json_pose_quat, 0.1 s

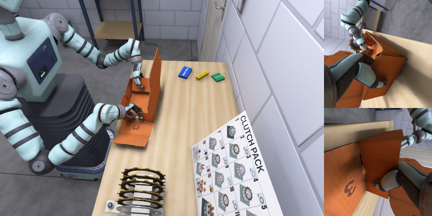R 543 -129 36, 73 -6 -68, 9 100 1, 0, tips 10 34 103, 18 44 106, 7 43 105. L 521 89 50, 44 -8 -90, 9 99 -4, 42, tips 13 -17 104, 15 -73 105, 1 -70 105. Base. Camera 691 -652 745, -6 63 -77, 100 7 -1
{"right": {"position": [0.543, -0.129, 0.036], "rotation": [0.399, 0.041, 0.916, -0.013], "gripper": 0.000, "thumb": [0.010, 0.034, 0.103], "index": [0.018, 0.044, 0.106], "middle": [0.007, 0.043, 0.105]}, "left": {"position": [0.521, 0.089, 0.050], "rotation": [0.226, 0.041, 0.973, -0.031], "gripper": 0.042, "thumb": [0.013, -0.017, 0.104], "index": [0.015, -0.073, 0.105], "middle": [0.001, -0.070, 0.105]}, "base": [0.000, 0.000, 0.000]}

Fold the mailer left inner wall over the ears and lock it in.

{"right": {"position": [0.545, -0.128, 0.032], "rotation": [0.394, 0.040, 0.918, -0.016], "thumb": [0.016, 0.064, 0.087], "index": [0.015, 0.022, 0.094], "middle": [0.004, 0.031, 0.099]}, "left": {"position": [0.527, 0.099, 0.031], "rotation": [0.232, 0.046, 0.972, -0.011], "gripper": 0.029, "index": [0.018, -0.062, 0.105], "middle": [0.003, -0.062, 0.105]}}
